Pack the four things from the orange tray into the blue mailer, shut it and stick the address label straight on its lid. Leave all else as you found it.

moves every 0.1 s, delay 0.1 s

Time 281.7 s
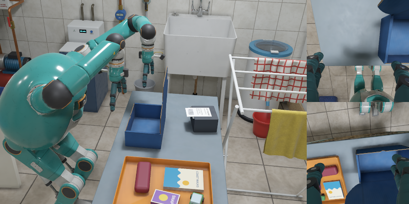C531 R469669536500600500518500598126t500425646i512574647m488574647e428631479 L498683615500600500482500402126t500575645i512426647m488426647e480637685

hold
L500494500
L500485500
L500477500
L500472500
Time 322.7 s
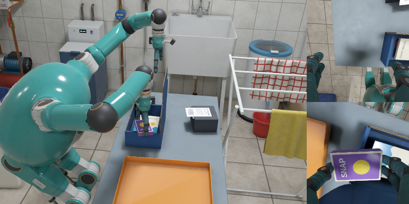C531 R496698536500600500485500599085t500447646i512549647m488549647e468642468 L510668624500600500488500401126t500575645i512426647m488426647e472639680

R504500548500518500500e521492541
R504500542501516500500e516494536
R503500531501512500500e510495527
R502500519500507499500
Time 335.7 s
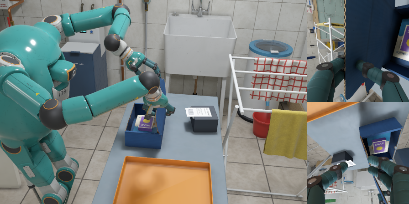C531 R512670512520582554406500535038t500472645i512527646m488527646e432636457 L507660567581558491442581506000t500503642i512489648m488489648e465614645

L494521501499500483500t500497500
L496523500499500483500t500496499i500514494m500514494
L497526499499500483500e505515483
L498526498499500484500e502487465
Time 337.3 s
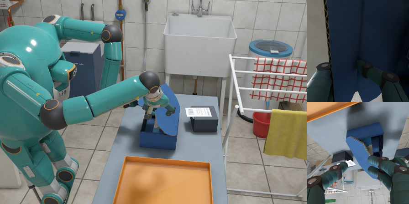C531 R512669512520582554406501535038t500472645i512527646m488527646e432636457 L507679567596475489525597497000t500503642i512489648m488489648e459623594

hold
L500501499
hold
R500502500
R500503500 L500501500
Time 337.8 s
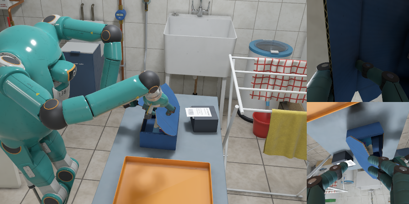C531 R512669512520582554406501535038t500472645i512527646m488527646e432636457 L507678567596475489525597497000t500503642i512489648m488489648e459623594

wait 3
Lt500496499i500506498m500506498
Lt500499500i500501500m500501500
Lt500501500i500499500m500499500
Lt500503500i500498499m500498499
Lt500504500i500497499m500497499
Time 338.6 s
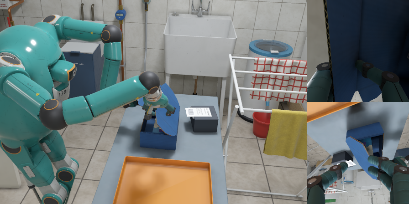C531 R512670512520582554406500535038t500472645i512527646m488527646e432636457 L507678567596475489525597497000t500504642i512487649m488487649e459623594

Lt500509501i500493499m500493499
Lt500513502i500493499m500494499
Lt500510502m500496498
Lt500505502i500498499
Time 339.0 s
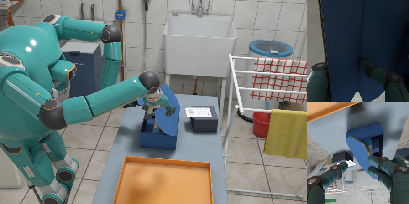C531 R512670512520582554406500535038t500472645i512527646m488527646e432636457 L507678567596474489525597497017t500515644i512481647m488481647e459623594

Li500501499m500500499
R498501500 L500499500500500502500i500502499m500501500
R492502501 L501497499501500506500i500502499m500502500e496483495
R485503502 L503494500502500510500i500502499e494471495
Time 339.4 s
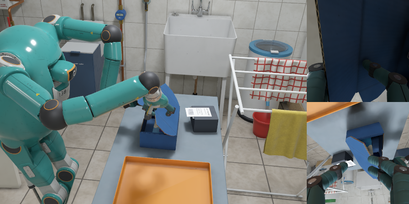C531 R511670512520582554406500535038t500472645i512527646m488527646e431637456 L507678567597477489523597497020t500518645i512481646m488480646e458620594

R479504503 L503491500502500514500t500501500i500502500m500503500
R476506504 L504490500502500517500i500502500
R473507506 L504490500502501518500i500501501
R473509509 L504489500502501518500e499463527
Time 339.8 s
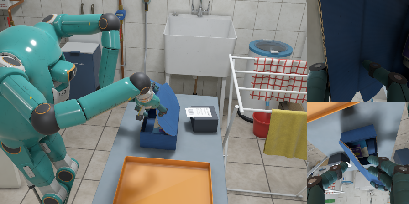C531 R502672514521582553406501535038t500472645i512527646m488527646e424638450 L509675567599499489501600500019t500518645i512483646m488483646e457604598

R476511513500499501500 L504488500502500518500
R481514518500498501500 L506488500502500518500
R487516522 L508489499502501518500
R492516524500498500500 L510488499502500518500
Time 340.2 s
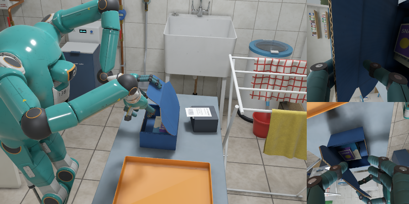C531 R492677521519582554406500534038t500472645i512527646m488527646e421640448 L511671567596525489475597503018t500518645i512483647m488483646e455589609

R497515526500498500500 L511487499503500518500
R499516526500498500500e512508511 L511486499503500518500e493480527
R500516527500497500500e513508512 L512486499502500518500e497487529
R501516527e513509514 L513487500502500519500e496490522
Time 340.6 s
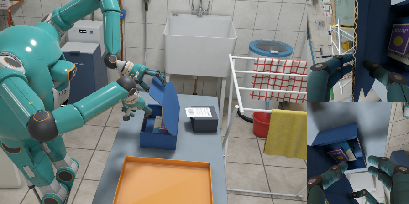C531 R491684532518582554405500531038t500472645i512527646m488527646e426644453 L515666566586550490450587506018t500519645i512483647m488483646e452580620

R502516526500498500500e513511515 L514488499502500518500e496492514
R502515526500498500500e513510515 L516487497502500517500e500498511
R501517526500498500500e513511516 L518491498502500518500t500499500e506507509
R501516526500498500500e512510516 L520490498502500518500
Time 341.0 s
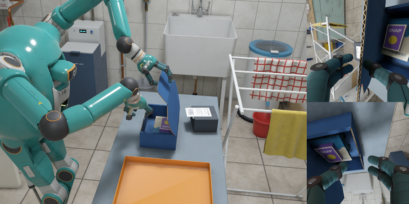C531 R491691543515582555404500527038t500472645i512527646m488527646e432649459 L521661565570571492429570508019t500519645i512483647m488484646e452580625

R501514526500498500500 L521490498502501518500
R501515523500498500500 L520492498502501518500
R501512520 L520493498502500518500
R500510516500499500500 L517493498502500515500t500498500
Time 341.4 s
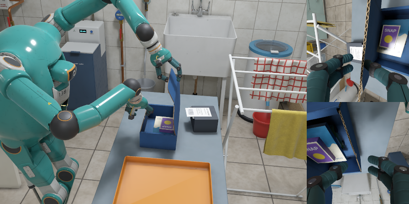C531 R492697554514582555403500524038t500472645i512527646m488527646e436653466 L529658565548587494413548510019t500519646i512483647m488484646e458589623

R501507512 L513495499502501511500
R501505508500499500500 L508496499501501507500
hold
L501500500
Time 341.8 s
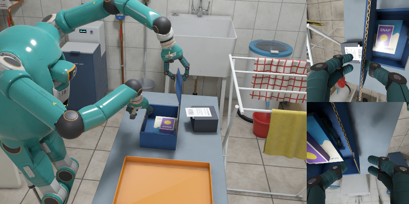C531 R493700559513582556403500523038t500472645i512527646m488527646e438654469 L533656564534594496407534512018t500518646i512483647m488483646e460596618

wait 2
Lt500498499
hold
R500499500 Lt500499499
hold
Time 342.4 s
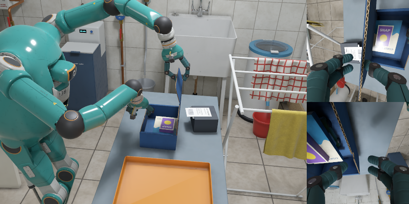C531 R492700559513582556403500523038t500472645i512527646m488527646e438654469 L534656564534594496407535512017t500517645i512483647m488484646e460596618

hold
hold
R500509500
R500519500
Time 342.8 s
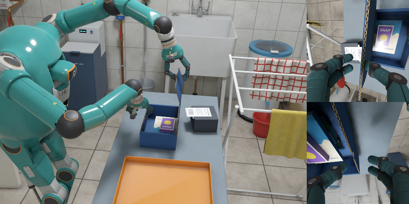C531 R493700559513582556403500523038t500472645i512527646m488527646e438654469 L534656564534594496407535512018t500518645i512483647m488484646e460596618

R498523500 L499500501
R496520500 L496500501
R489512501 L489500503500500498500
R483505502 L482500504500500497500
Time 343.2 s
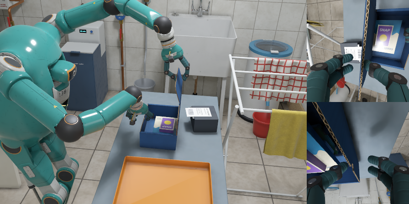C531 R491709559513582556403500523038t500472645i512527646m488527646e436659469 L532656564535594496407535512017t500517645i512483647m488483646e460594620

R479501502 L479499505499500496500t500500501
R478501502 L479500505499500496500
R479500502500500500500 L479500505500500496500e489480513
R479500502t500503499 L479500505500500497500
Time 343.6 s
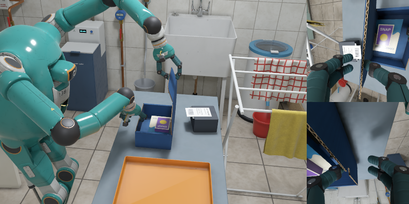C531 R483709560513582556403500523040t500470646i512527646m488527646e433660466 L524656566541591495409541511018t500518646i512483647m488483646e456585628

R479501502 L479500505499500497500
R482501502 L482501505499500497500t500500499
R490500502t500503499 L489500503500500498500
R496500501
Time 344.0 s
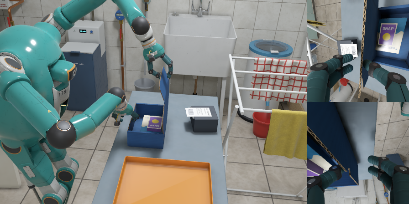C531 R475709561513582556403500523039t500471645i512527646m488527646e431660464 L516656569545589494412545511018t500518646i512483647m488484646e452580631

Rt500503500
hold
R500500499t500501500i500497500m500496500 L500500500t500501500i500504500m500503500
R503499494501499500500t500499500i500496500 Li500505500m500504500
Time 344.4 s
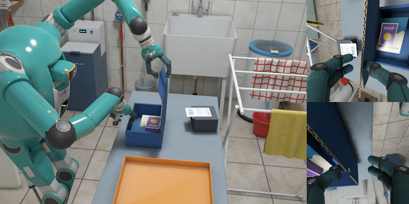C531 R474709561513582556403500523039t500471646i512527646m488527646e431660463 L515656569545589494412545511018t500519645i512483647m488484646e452580631

R507499487502497500500m500495500 Li500505500m500504500
R509498480502495499500i500496500m500496500 Li500505500m500504500
R509498476502495499500i500496500m500496500 Li500505500m500504500
R505498475503495500500i500496500m500496500e489493486 Li500505500m500504500
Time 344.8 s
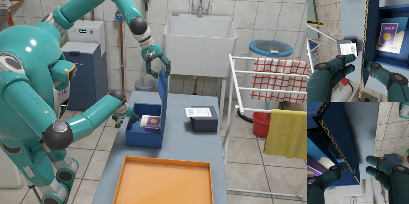C531 R477709554511581558402500518034t500470645i512522646m488522646e427659459 L515656569545589494412545511014t500520645i512489647m488488646e452580631

R501499477503496500500i500496500m500496500 Li500505500m500504500
R499500482501497500500i500496500m500496500 Li500505500m500504500
R499501487501498500500i500496500m500496500 Lm500504500
R500500494i500496500m500496500 Lt500497499i500502499m500501499
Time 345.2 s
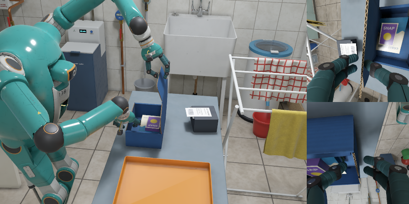C531 R477708546508579561401500513030t500470645i512518646m488517646e423657455 L515656569545589494412545511009t500520645i512494647m488493646e452580631

Ri500496500m500496500 Lt500490497i500506497m500505498
R500500500i500496500m500496500 Lt500483493i500511494m500510495
Ri500496500m500495500 Lt500481491i500514492m500513493
Ri500496500m500495500 Li500513493m500510495
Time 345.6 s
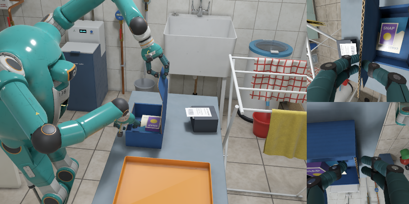C531 R477708545507579561401500512025t500470645i512513646m488513646e423657454 L515656569545589494411545511000t500514644i512498645m488498644e452580631

Ri500496500m500495500 Lt500484493i500514493m500510495
Ri500496500m500495500
Ri500496500m500495500
Ri500496500m500499500
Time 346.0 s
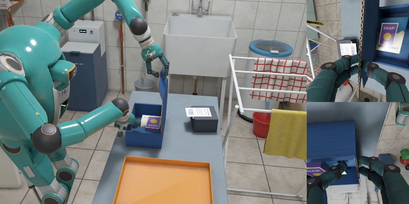C531 R477708545507579561401500512020t500470645i512509646m488507647e423657454 L515656569545589494412545511000t500513644i512498645m488498644e452580631

Rt500501500i500501500m500499499
Rt500506499i500498499m500496498
Rt500514496i500492496m500490495
Rt500520493i500487493m500485492
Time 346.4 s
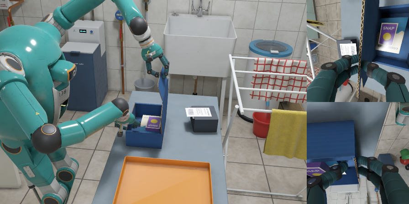C531 R477708545507579561401500512011t500477644i512505645m488504646e423657454 L515656569545589494412545511000t500513644i512498645m488498644e452580631

Rt500516494i500488494m500486493
Rt500512495i500490496m500488495 L500498500
Rt500511496i500492497
Rt500512496i500492497
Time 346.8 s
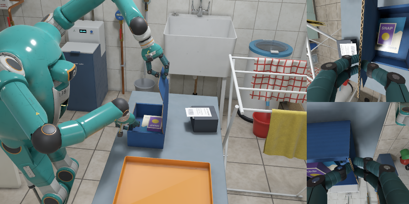C531 R477708545507579561401500512000t500483642i512498643m488498644e423657454 L516656569545589494412545511000t500513644i512499645m488498644e452580631

Rt500513496i500492497m500488495
Rt500514495i500491496
Rm500487494
L498500500500500498500t500479489i500517490m500514493
Rt500515494i500490496m500486493 L496501501499500494500t500478489i500518490
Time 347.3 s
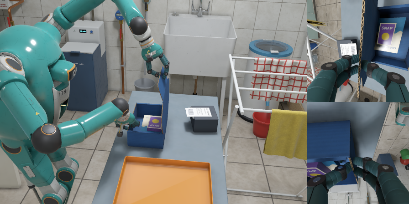C531 R477708545507579561401500512000t500483643i512498643m488498645e423657454 L515656569546589494412546511000t500513644i512499645m488498644e452579631

L493502501499500489500i500519489m500515492
L491504501499499486500
L490507501499499485500e487484489
L490509501498500484500e492491489
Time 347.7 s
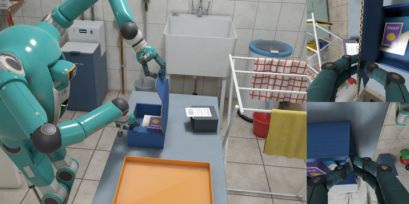C531 R477708545508579561401500512000t500483644i512497644m488497645e423657454 L513657569562578493422563509000t500512644i512498645m488498644e447573629

L490511501498500484500e501501496
L491512501498500485500e507508498
Rt500517493i500491495 L493514500498500485500e511514493
L495512500499500484500
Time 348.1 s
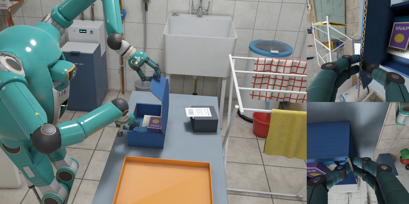C531 R477708545508579561401500512000t500482644i512497644m488497645e423657454 L509660570579561491440580507000t500512644i512498645m488498644e448575628

L496513500499500487500
L497511500499500490500
L498509499499500494500
hold
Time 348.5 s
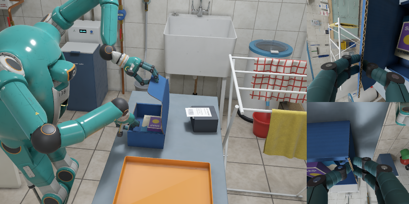C531 R477708545508579561401500512000t500482644i512497644m488497645e423657454 L507662570588547490454588505000t500512644i512498645m488498644e452579624

hold
hold
L501508499500500497500
L500512500500500492500
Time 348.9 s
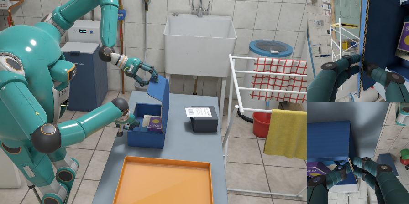C531 R477708545508579561401500512000t500482644i512497644m488497645e423657454 L507663570589544490456590504000t500512644i512498645m488498644e452580623

L498516500499500488500
L498518500499500486500
L500518500499500485500
L501518500499499484500
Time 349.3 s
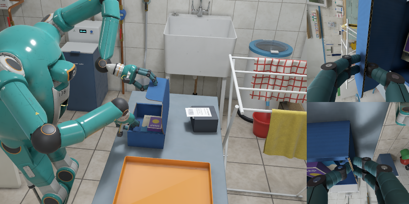C531 R477708545508579561401500512000t500482644i512497644m488497645e423657454 L507667570596525488476597503000t500513644i512499645m488499644e457590615

L501518500498499484500
L502518500498500484500
L504518500499500484500
L505518500499499485500e503539477
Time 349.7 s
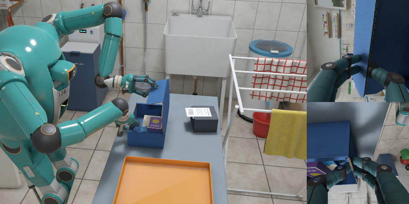C531 R477708545508579561401500512000t500482644i512497644m488497645e423657454 L507672570599499488501600499000t500514645i512498645m488498644e461606606

L505519500499499486500e500536475
L505518500499499487500e497535477
L504517500500500490500e497530483
L503514500500500494500e498522489
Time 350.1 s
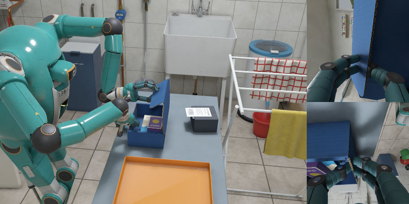C531 R477708545508579561401500512000t500482644i512497644m488497645e423657454 L509675570596475489524597497000t500513645i512497645m488497645e460619597

L502513500
L501510500501499502500t500477487i500520490
hold
hold
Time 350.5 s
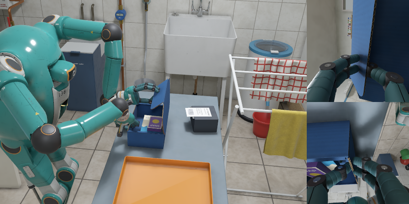C531 R477708545508579561401500512000t500482644i512497644m488497645e423657454 L510676569595471489529596496000t500512645i512496646m488496645e459622595

L498505500501500508500t500489494i500511495m500510496e497488497
L495501501502500513500t500501500i500501500m500501500e493474495
L493496501503499517500t500502500i500499500m500499500e493464500
L492491501503499518500t500503500i500498500m500498500
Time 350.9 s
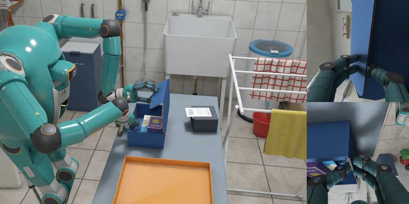C531 R477708545507579561401500512000t500483644i512497644m488497645e423657454 L508675570598484488515599498003t500514645i512494647m488494646e457613594

L491487501502499518500t500503500i500497499m500497499
L491486502502499517500t500508500i500488499m500489500
L493489501502500513500t500515500i500478499m500478500e496468518
L496492501502500509500t500511501i500478500m500477500e499480518
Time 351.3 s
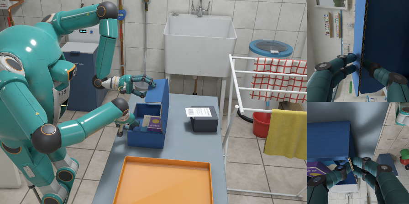C531 R477708545507579561401500512000t500483644i512497644m488497645e423657454 L504670570599507488493600501022t500522645i512483646m488483646e455596601

L498497501501500505500t500506500i500489500m500487500
Lt500501500m500498500
L500501500i500502501m500502501
hold
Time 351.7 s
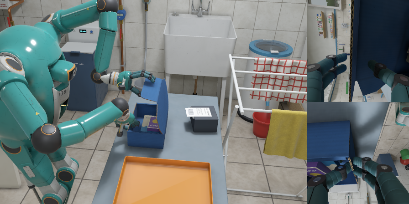C531 R477708545507579561401500512000t500483644i512497644m488497645e423657454 L503669570599512488488599501039t500528645i512472646m488472646e455594604

hold
Lm500501500
L501502500
L501503500
hold
Rm500486492
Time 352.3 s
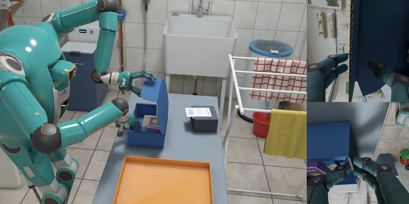C531 R477708545507579561401500512000t500483644i512497644m488497645e423657454 L503670570599512488488599501038t500528645i512473647m488473647e455594603

hold
hold
Rt500509497i500496498m500493496 L487495506499500504500
R500500500t500501500i500499500m500499500 L475490513497501508500
Rt500498500i500501500m500501500 L471485520495503512500
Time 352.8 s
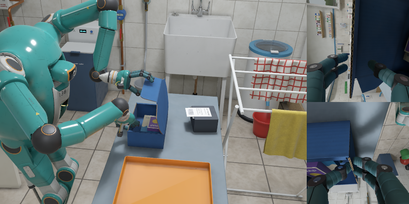C531 R477708544507579561401500512000t500482644i512498645m488498645e423657454 L498667573598517487483598500038t500528645i512473647m488473647e454590607

R500502501t500497500i500503500m500503500 L475486525494503515500
Rt500497500i500504500m500504500 L489488529494503517500
R500499499t500492500i500514500m500513500 L504493531494504517500e489476577
R500491493t500485501i500525502m500524501 L513496532493504517500e488491591
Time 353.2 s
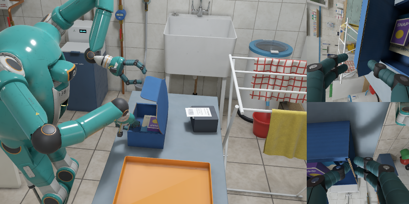C531 R477708544507579561401500512009t500477644i512503645m488503645e423657454 L492663584590538480460591492038t500528645i512473647m488473647e450576632

R500483487t500488501i500523502m500523501 L516497533493504518500e481503595
R502476480499501499500t500495501m500516501 L517496531494504517500e475509586
R506472474499502499500t500502500i500507500m500508500 L517497529494504517500e472511569
R513473471500503499500t500505500i500503500 L517501525493504518500e476511550
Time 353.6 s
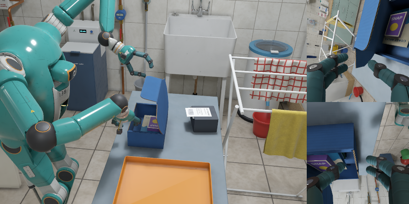C531 R478699536509579560401501514041t500467645i512525646m488525647e420651449 L499663597576558471437577487038t500528645i512473647m488473647e441579667

R519472470500504498500t500505500 L517501521493504518500e480506532
R520476471499505498500t500503500 L517504516494504518500e489499513
R520477472499505498500e497491496 L516504512494504517500e494486491
R515482478499504499500e499490495 L513503507495503513500e500485484
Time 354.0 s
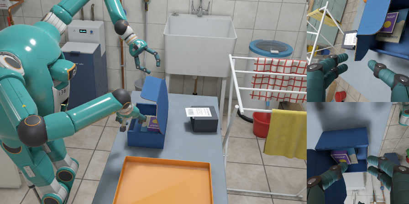C531 R487687524516579559402505521038t500472645i512526646m488527646e417644447 L505664605557572461419556485038t500528645i512473647m488473647e435578674

R510489485499503500500e500490496 L510501502496501508500e502495491
R509489490499502499500 L507501501497501506500e503503500
R508489491500502499500 L506502502497501506500e504510507
R508491490500502499500 L506504502497502506500e506520515
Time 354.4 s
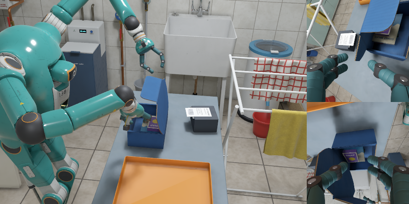C531 R490682518519580557403505524038t500472645i512526646m488527646e417641445 L509665605548575456413546483038t500528645i512473647m488473647e436579673

R512487487499503499500 L509504501497502509500
R520481482499505499500 L514507501496503514500
R526477485499505498500 L516508501494503516500
R529480494499505498500 L516509501493504517500
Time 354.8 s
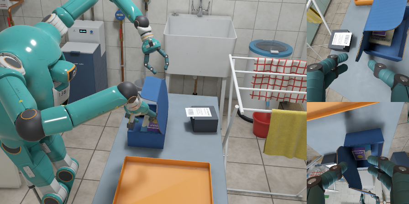C531 R498675511524580555405508530038t500472645i512526646m488527646e419638446 L514668606533580450405528484038t500528645i512473647m488473647e442593679

R527484503499505498500 L514508499493504515500
R521490507499504498500 L511506499495503511500
R513495506 L506503499497501506500
L502501500498500503500
